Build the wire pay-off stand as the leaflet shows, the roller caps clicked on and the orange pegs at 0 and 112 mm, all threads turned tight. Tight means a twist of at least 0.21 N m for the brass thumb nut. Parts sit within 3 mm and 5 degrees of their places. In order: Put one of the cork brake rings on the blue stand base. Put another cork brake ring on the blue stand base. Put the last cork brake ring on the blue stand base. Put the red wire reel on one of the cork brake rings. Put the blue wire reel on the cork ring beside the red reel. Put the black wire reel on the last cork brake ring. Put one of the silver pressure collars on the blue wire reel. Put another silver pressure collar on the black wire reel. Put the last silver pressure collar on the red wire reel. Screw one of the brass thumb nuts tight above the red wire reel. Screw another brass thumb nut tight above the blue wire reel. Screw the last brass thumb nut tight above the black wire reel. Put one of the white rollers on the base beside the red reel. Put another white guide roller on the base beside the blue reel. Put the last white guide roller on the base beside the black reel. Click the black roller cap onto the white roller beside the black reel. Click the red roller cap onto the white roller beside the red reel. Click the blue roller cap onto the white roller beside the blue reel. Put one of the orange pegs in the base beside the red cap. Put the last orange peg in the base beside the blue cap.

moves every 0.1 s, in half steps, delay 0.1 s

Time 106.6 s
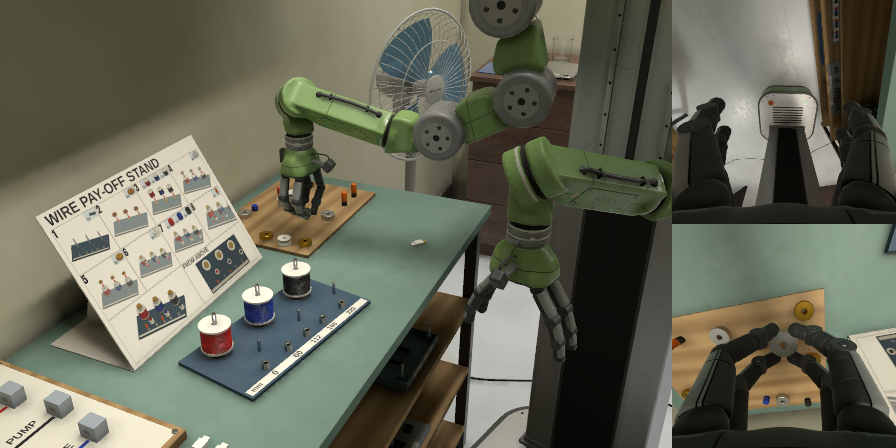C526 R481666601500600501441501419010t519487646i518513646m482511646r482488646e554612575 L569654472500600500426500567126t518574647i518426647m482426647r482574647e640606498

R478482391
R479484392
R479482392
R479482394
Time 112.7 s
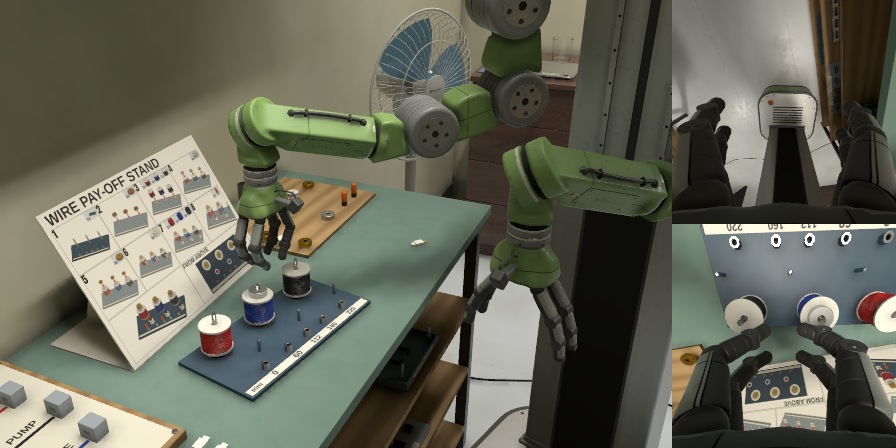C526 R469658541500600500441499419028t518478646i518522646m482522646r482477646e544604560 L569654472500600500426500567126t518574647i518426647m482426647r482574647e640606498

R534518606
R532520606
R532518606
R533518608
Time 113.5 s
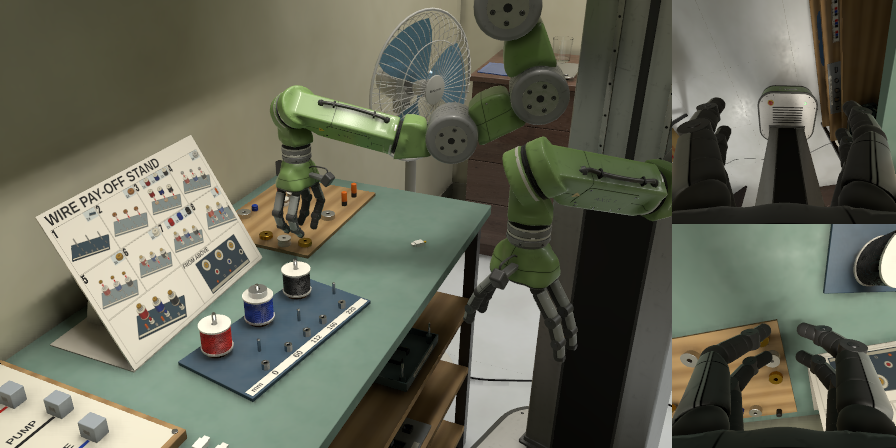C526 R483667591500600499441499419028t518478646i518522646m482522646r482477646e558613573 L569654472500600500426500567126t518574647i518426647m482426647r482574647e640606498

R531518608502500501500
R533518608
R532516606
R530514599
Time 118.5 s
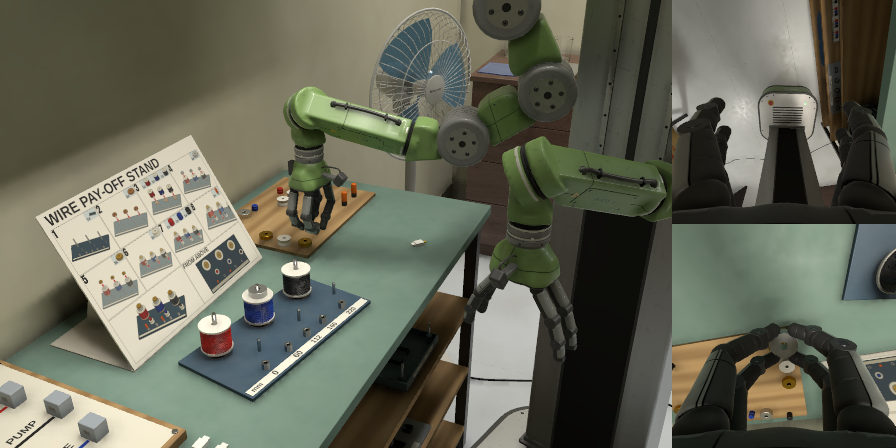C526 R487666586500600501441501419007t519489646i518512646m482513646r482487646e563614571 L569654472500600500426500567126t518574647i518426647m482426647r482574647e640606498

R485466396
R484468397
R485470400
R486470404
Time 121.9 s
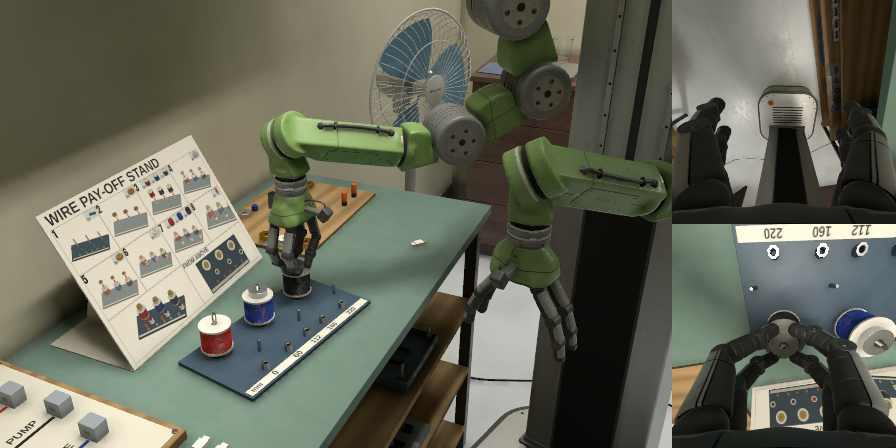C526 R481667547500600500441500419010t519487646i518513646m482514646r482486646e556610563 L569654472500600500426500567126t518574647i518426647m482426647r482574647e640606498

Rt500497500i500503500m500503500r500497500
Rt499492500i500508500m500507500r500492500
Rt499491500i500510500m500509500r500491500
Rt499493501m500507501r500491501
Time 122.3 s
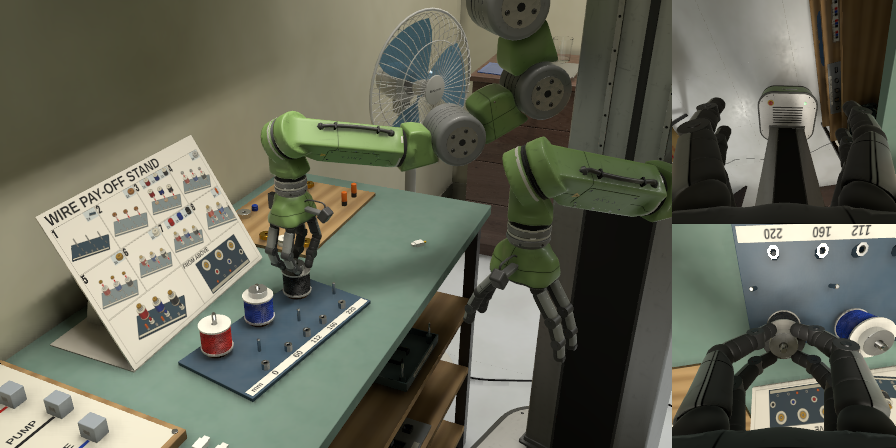C526 R481667547500600500442500419017t519484646i518516646m482517646r482483646e556610563 L569654472500600500426500567126t518574647i518426647m482426647r482574647e640606498

Rt500498501i500505501m500503501r500495501
R502494501i500501501
R504486501i500499501
R501464504i500498500m500499500r500502500e496496501 Le500498500
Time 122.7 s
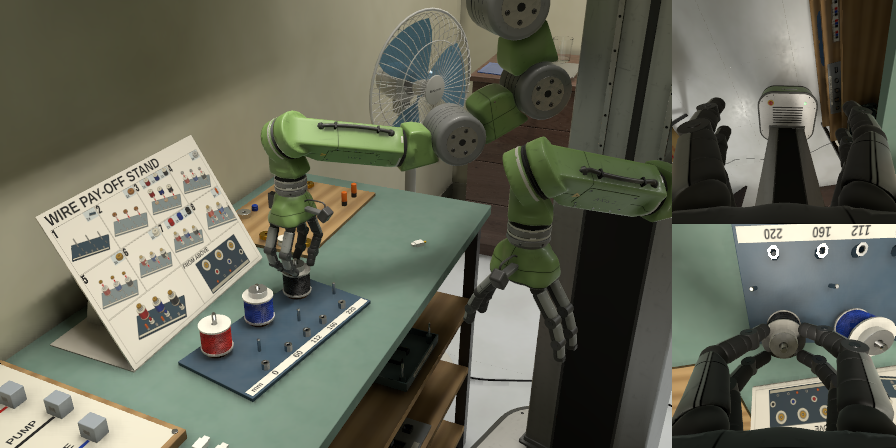C526 R481666547500600500441500419031t518478647i518524647m482523647r482475647e556610563 L569654472500600500426500567126t518574647i518426647m482426647r482574647e640606498

R499436510r500503500
R488428530
R478444558
R468466582
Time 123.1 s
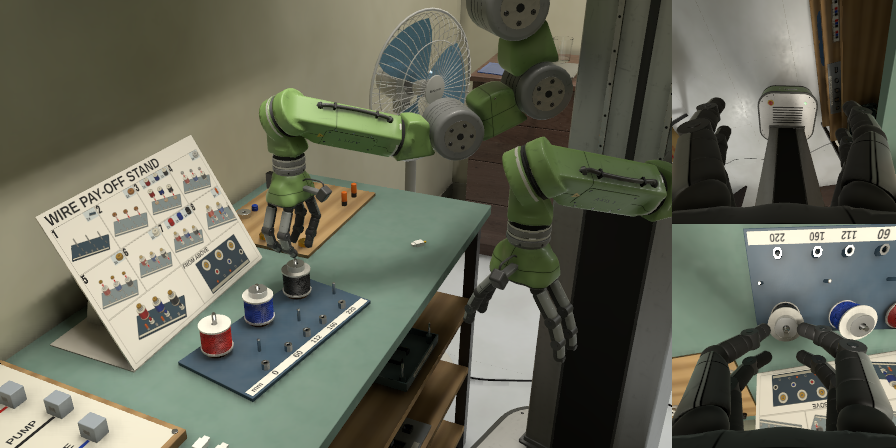C526 R480655550500600500441500419029t518478647i518522647m482523647r482477647e555606564 L569654472500600500426500567126t518574647i518426647m482426647r482574647e640606498

R464486595
R461494603
R459496602
R459496602
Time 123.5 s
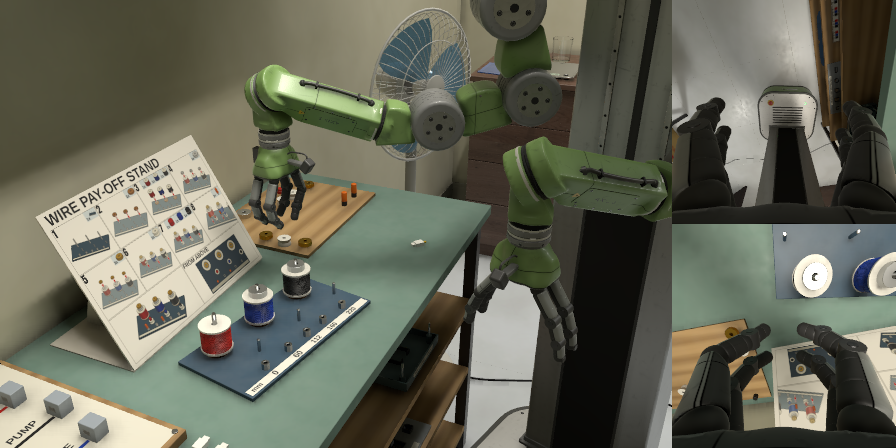C526 R472651570500600499441500419029t518478647i518522647m482523647r482478647e547604569 L569654472500600500426500567126t518574647i518426647m482426647r482574647e640606498

R461496603
R461494603
R461494603
R462496599
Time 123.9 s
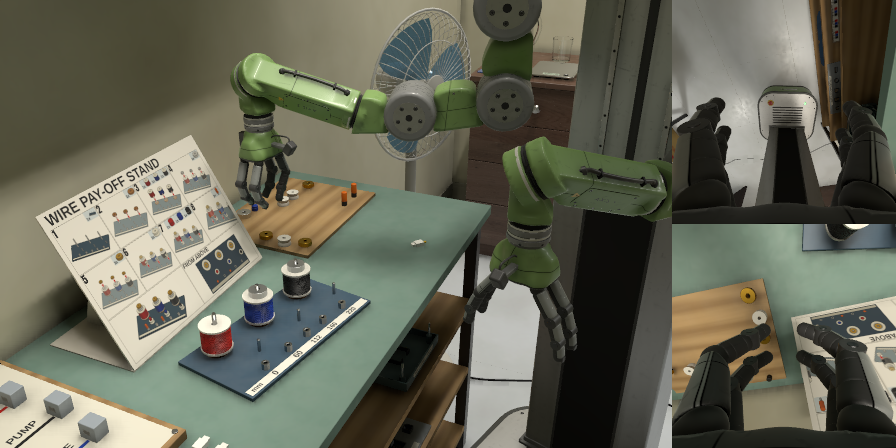C526 R463651592501600499441500419029t518478647i518522647m482522647r482478647e537601577 L569654472500600500426500567126t518574647i518426647m482426647r482574647e640606498

R467496590
R474496571
R482496547
R492496525
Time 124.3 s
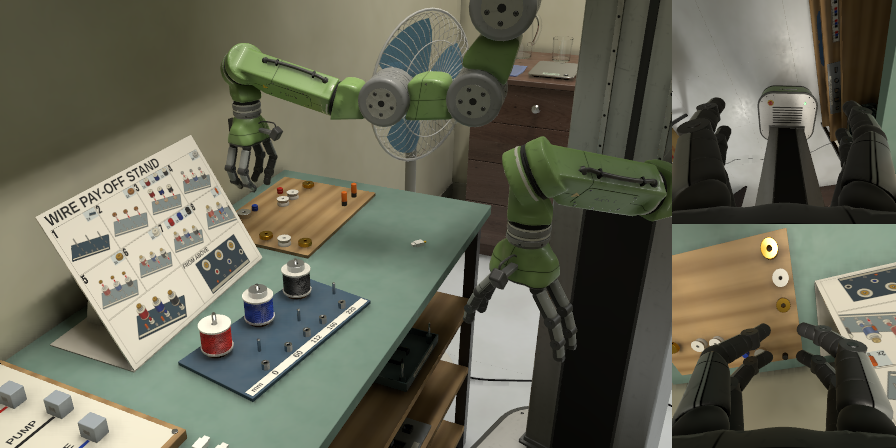C526 R455650611501600499441500419029t518478647i518522647m482522647r482478647e527597586 L569654472500600500426500567126t518574647i518426647m482426647r482574647e640606498

R499498510
hold
R503498499
hold
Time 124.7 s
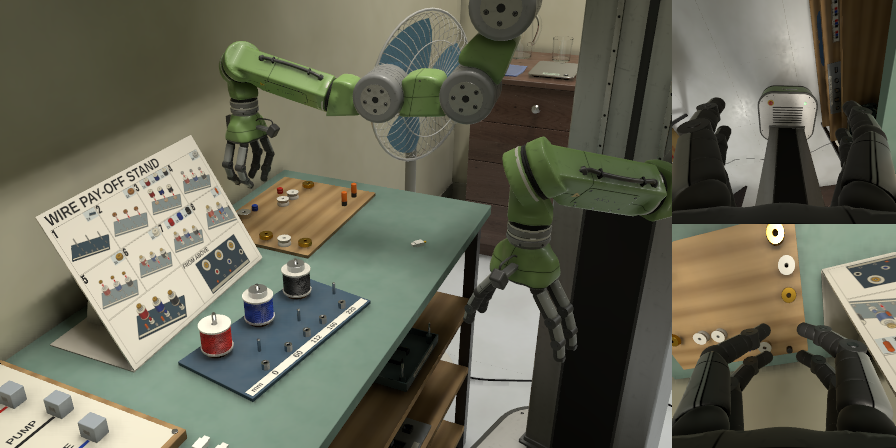C526 R454650615500600500441500419029t518478647i518522647m482522647r482478647e526597588 L569654472500600500426500567126t518574647i518426647m482426647r482574647e640606498

R502502501 L502502501
R502512501 L502514501e498520499
R503528499e497540501 L502530501e498536499
R503542499e498554499 L503544499e498548499
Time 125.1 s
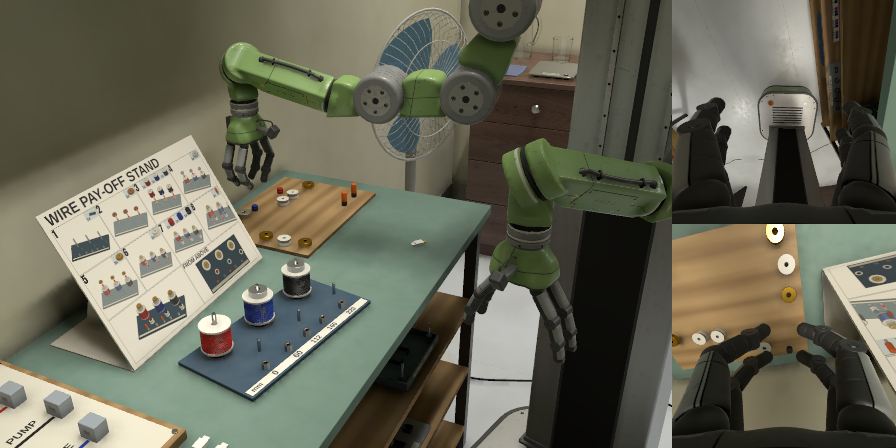C526 R454653615500600500441500419029t518478647i518522647m482522647r482478647e525601588 L569657472500600500426500567126t518574647i518426647m482426647r482574647e640610498

R502550501e497556501 L503552499e498554499
R503558499e500556500 L502558501e500556500
R503560499e500554500 L504560501e502554501
R504552501e500550500 L504554501e500550500
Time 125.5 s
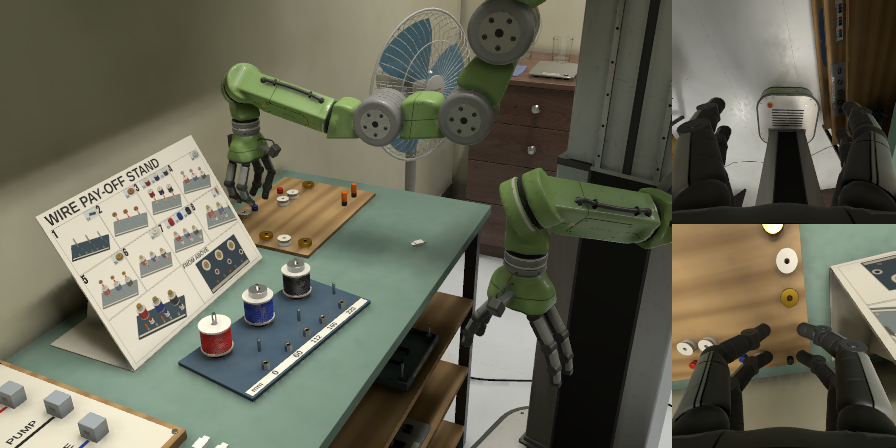C526 R454663614500600500441500419029t518478647i518522647m482522647r482478647e525610588 L569667472500600500426500567126t518574647i518426647m482426647r482574647e640619498

R504542501e500546500 L503546499e500546500
R504536499e498542499 L503538499e498542499
R503526499e497536501 L502526501e498536499
R502512501 L502512501
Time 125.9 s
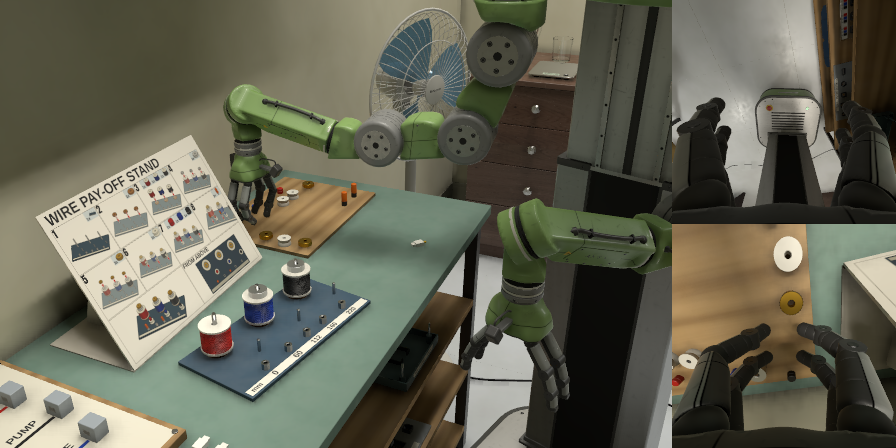C526 R454674614500600500441500419029t518478647i518522647m482522647r482478647e526622587 L569679472500600500426500567126t518574647i518426647m482426647r482574647e640631498

hold
hold
hold
hold
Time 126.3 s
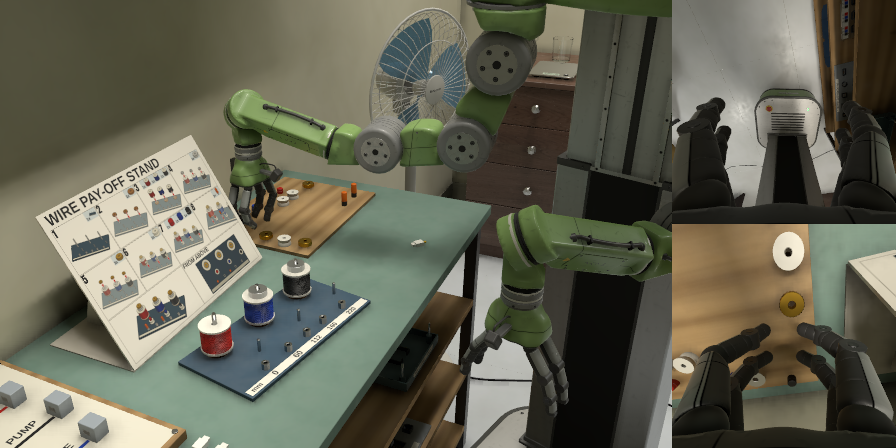C526 R454675615500600500441500419029t518478647i518522647m482522647r482478647e525623588 L569679472500600500426500567126t518574647i518426647m482426647r482574647e640632498

R495498515
R489498534
R479496556
R473496573
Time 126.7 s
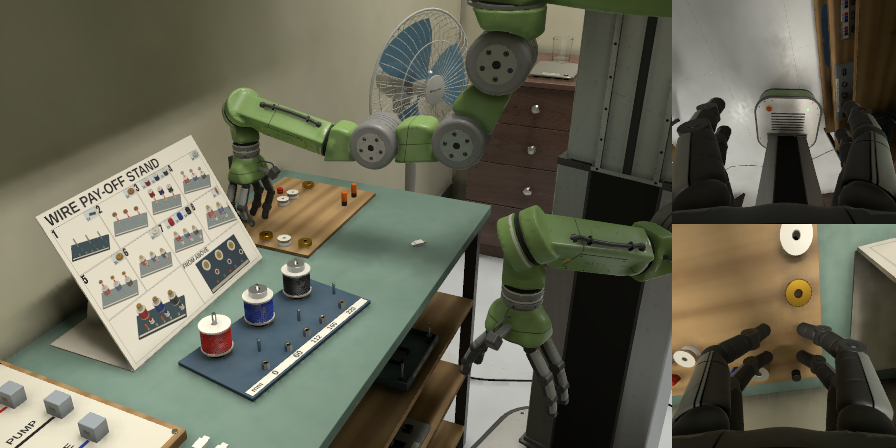C526 R451675621500600500441500419029t518478647i518522647m482522647r482478647e521620592 L569679472500600500426500567126t518574647i518426647m482426647r482574647e640632498

R473496573
R476496564
R484494547
R490494528
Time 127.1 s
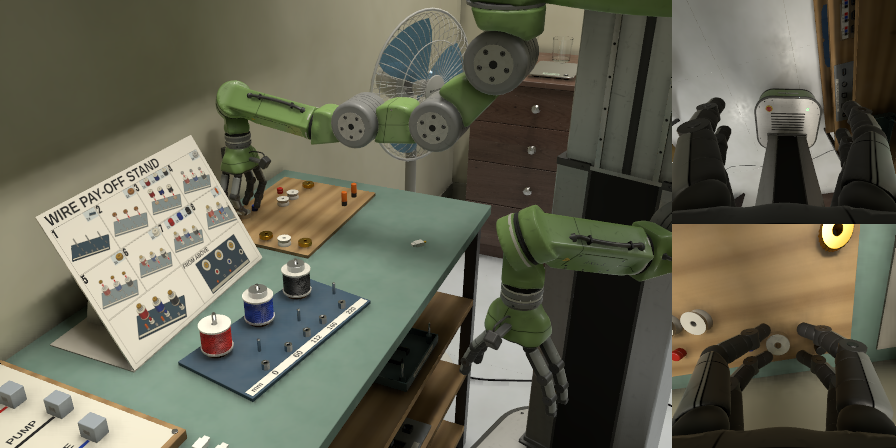C526 R445675635501600499442500419029t518478647i518522647m482522647r482478647e514612600 L569679472500600500426500567126t518574647i518426647m482426647r482574647e640632498

R497496514
hold
hold
hold
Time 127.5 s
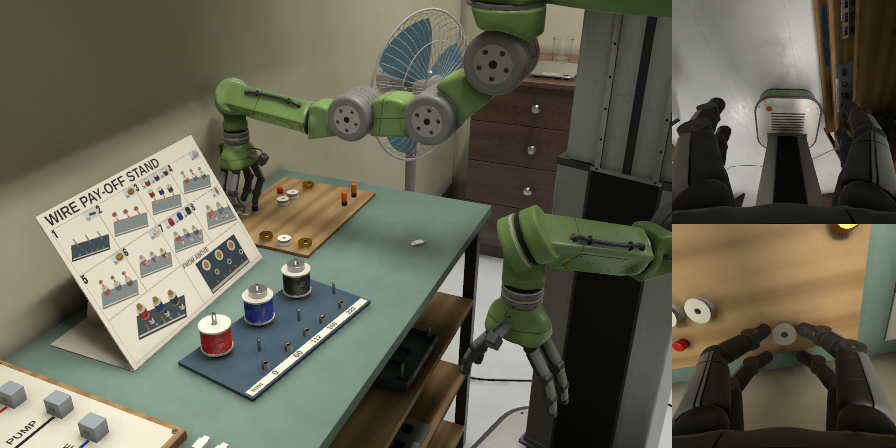C526 R445674637500600500442500419029t518478647i518522647m482522647r482478647e513611601 L569679472500600500426500567126t518574647i518426647m482426647r482574647e640632498

hold
R503514499
R503530499
R503530499
R502522501
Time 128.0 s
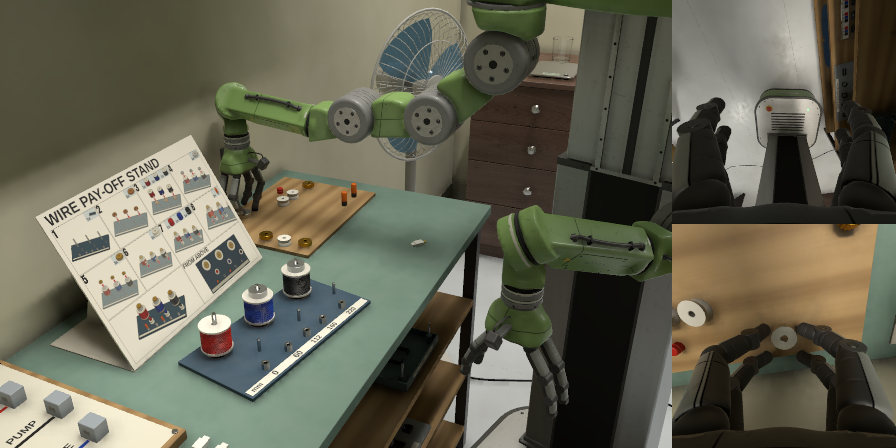C526 R445679637500600500441500419029t518478647i518522647m482522647r482478647e513612601 L569679472500600500426500567126t518574647i518426647m482426647r482574647e640632498

R502510501
hold
R504500499
hold
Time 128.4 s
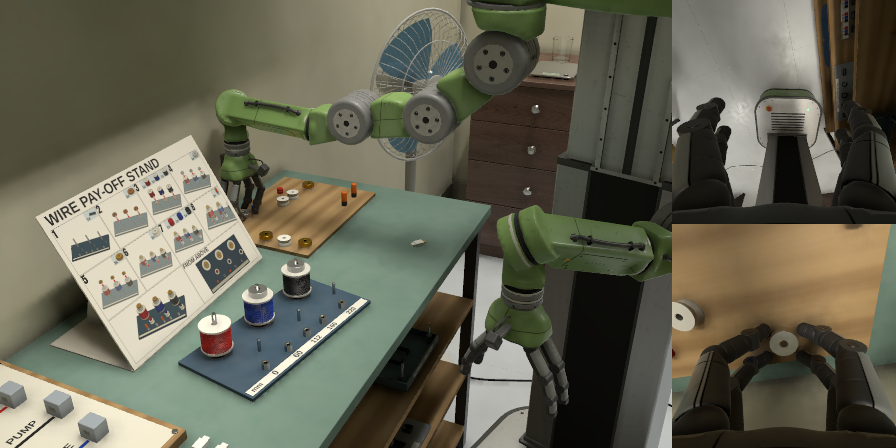C526 R444681637500600500441500419029t518478647i518522647m482522646r482478646e513613601 L569679472500600500426500567126t518574647i518426647m482426647r482574647e640632498

Rt500503500i500497500m500497500r500503500
Rt500505500i500495500m500495500r500505500
Rt500505500
Rt500505500i500495500m500495500r500505500
Rt500505500i500495500m500495500r500505500
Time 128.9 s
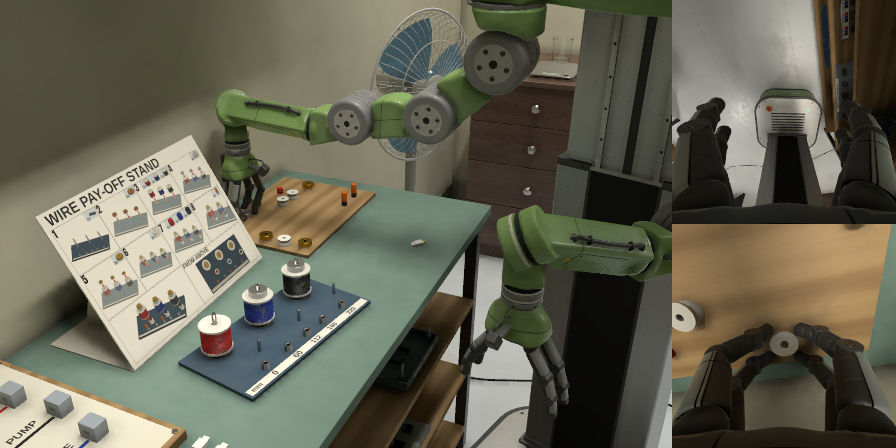C526 R445681637500600500441500419020t518482647i518518646m482518646r482482646e513613601 L569679472500600500426500567126t518574647i518426647m482426647r482574647e640632498

Rt500505500i500495500m500495500r500505500
Rt500506500i500495500m500495500r500505500
Rt500500499i500500499m500501500r500502500
Rt500504498i500495498m500495498r500505498
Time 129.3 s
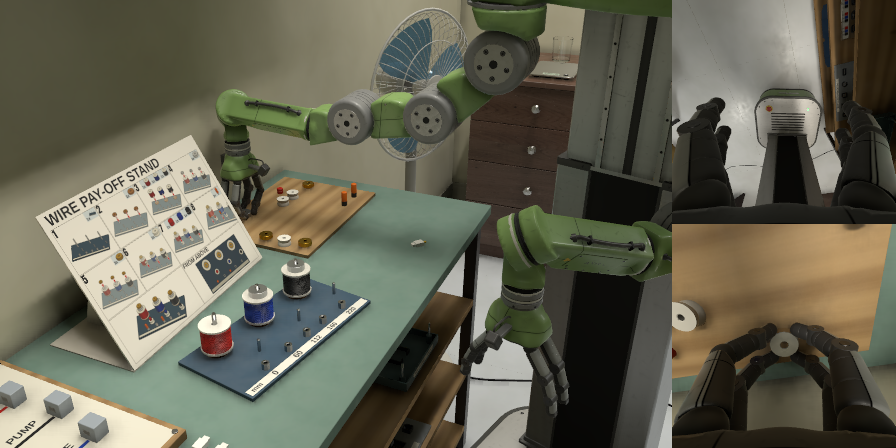C526 R445681637500600500442500419013t519486648i518515647m482515647r482486647e513613601 L569679472500600500426500567126t518574647i518426647m482426647r482574647e640632498

Rt500507497i500489496m500490496r500510496
R503498499t500508497m500489496
R505482497
R509468492
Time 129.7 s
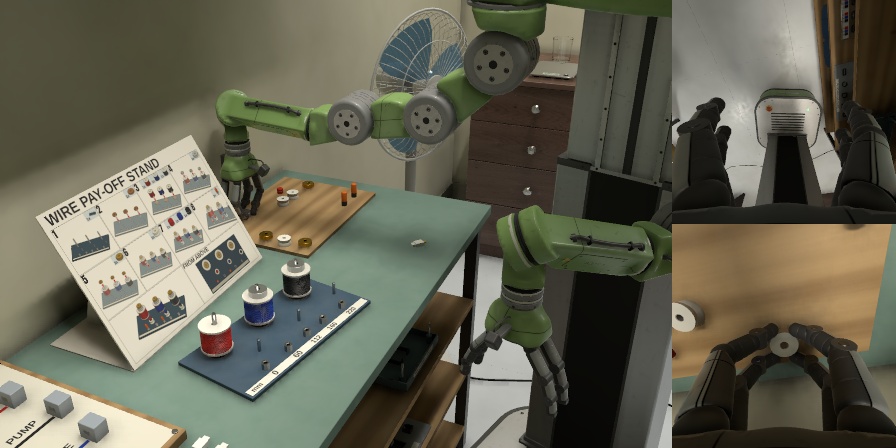C526 R444681637500600500442500419010t519487646i518513646m482513646r482488646e513613601 L569679472500600500426500567126t518574647i518426647m482426647r482574647e640632498

R523468474
R544478451m500492497
R563484431
R570486418
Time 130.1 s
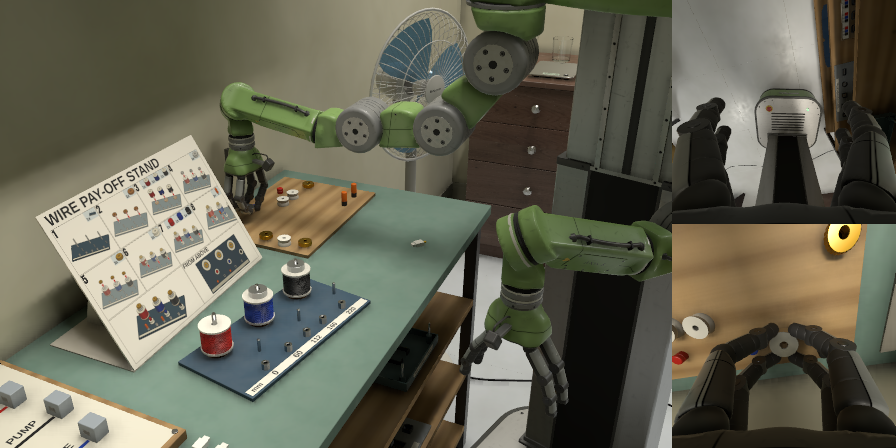C526 R451675629499600500441500419009t519487646i518513646m482512646r482489646e523620594 L569679472500600500426500567126t518574647i518426647m482426647r482574647e640632498

R569486409e565540444
R562486405
R549486398r500505498
R536486394
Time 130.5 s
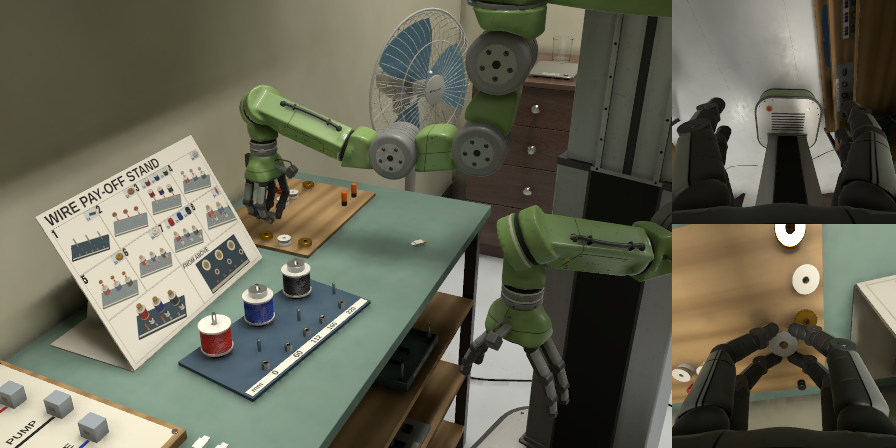C526 R463673612498600501441500419010t519487646i518513646m482511646r482490646e534626585 L569679472500600500426500567126t518574647i518426647m482426647r482574647e640632498

R523486389
R510486387
R496484387
R487484388
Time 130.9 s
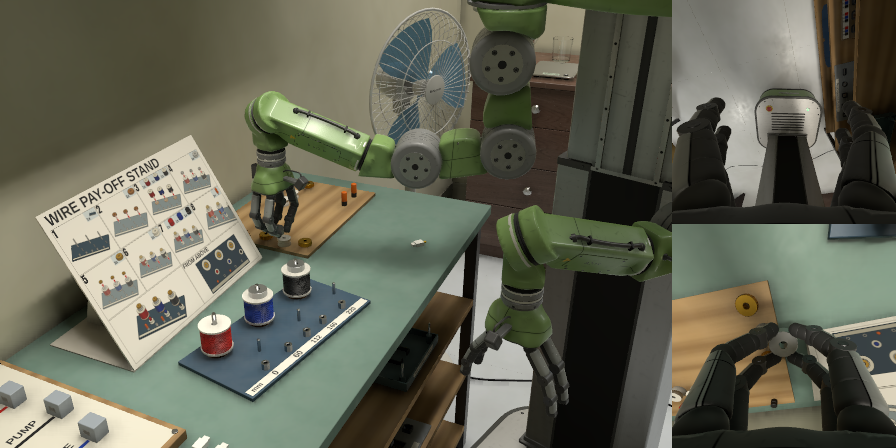C526 R468670589499600501441500419010t520487646i518513646m482511646r482489646e542626575 L569679472500600500426500567126t518574647i518426647m482426647r482574647e640632498

R480484390i501491496m501495498r501507497
R476484389
R476484391
R476484391
